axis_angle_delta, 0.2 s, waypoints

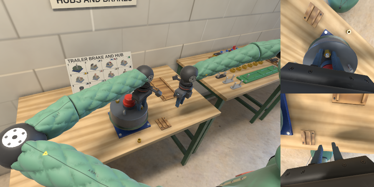R 600 -48 121, 1 1 -100, 36 -93 0, 30. L 631 186 145, 0 0 -100, -45 89 0, 29. Base. Camera 98 456 757, 68 -33 -66, -39 -92 6

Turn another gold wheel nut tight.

right position: 0.0 0.0 0.0
left position: 0.0 0.0 0.0; rotation: 0.00 0.00 1.00 27.0
base: 0.0 0.0 0.0
